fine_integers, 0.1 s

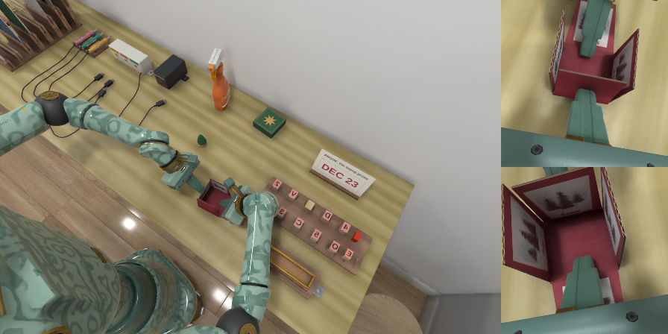R 496 -131 893, -14 61 -78, 97 23 0, 0. L 474 -50 929, 11 -56 -82, -98 -21 1, 0. Base. Camera 337 -372 1734, 34 28 -90, 66 -75 1
49623,-13072,89342,-15892,-20026,-5606,0,47356,-5002,92931,20840,-16748,6495,0,0,0,0

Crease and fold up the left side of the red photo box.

49466,-13091,88701,-15938,-20082,-5484,1,47880,-6724,91654,20547,-16537,6940,0,1,2,0
